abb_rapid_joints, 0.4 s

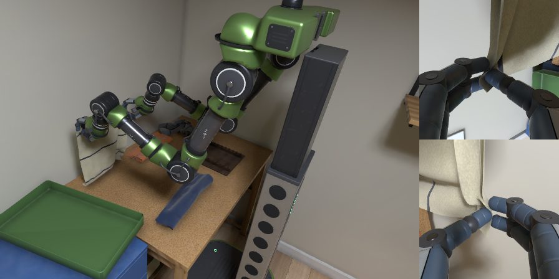R joints -33 23 98 -8 -101 21, 654 79 319, 86 15 -49, 48 8 87, 0, tips 0 -5 142, 12 8 145, -12 7 144. L joints 15 13 112 7 -105 -17, 654 316 319, 87 -8 -49, -49 4 -87, 0, tips 0 4 141, 12 -8 145, -12 -8 144. Torso joints 741. Base. Camera -210 935 939, 37 -77 -52, -86 -50 13
T_ROB_R: MoveAbsJ [-33.3,22.6,97.7,-8.2,-100.7,20.6], vmax, fine, tool0;
T_ROB_R: g_MoveTo 0.0;
T_ROB_R: Set_thumb [0.0,-5.2,141.8];
T_ROB_R: Set_index [11.5,8.0,145.0];
T_ROB_R: Set_middle [-11.5,7.4,144.3];
T_ROB_L: MoveAbsJ [14.7,13.2,111.7,7.1,-105.1,-16.8], vmax, fine, tool0;
T_ROB_L: g_MoveTo 0.0;
T_ROB_L: Set_thumb [0.0,4.3,140.9];
T_ROB_L: Set_index [11.5,-8.0,144.6];
T_ROB_L: Set_middle [-11.5,-7.6,143.9];
Set_torso [740.9];
Set_base [0.0,0.0,0.0];

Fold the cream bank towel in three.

T_ROB_R: MoveAbsJ [-35.7,17.9,103.3,-8.6,-102.8,22.3], vmax, fine, tool0;
T_ROB_R: Set_thumb [0.0,9.5,133.9];
T_ROB_R: Set_index [11.5,-5.9,138.5];
T_ROB_R: Set_middle [-11.5,-3.9,138.7];
T_ROB_L: MoveAbsJ [16.0,7.9,117.5,7.1,-106.7,-17.9], vmax, fine, tool0;
T_ROB_L: Set_thumb [0.0,-8.5,133.8];
T_ROB_L: Set_index [11.5,4.3,138.6];
T_ROB_L: Set_middle [-11.5,3.2,138.9];
Set_base [0.1,-0.1,0.0];
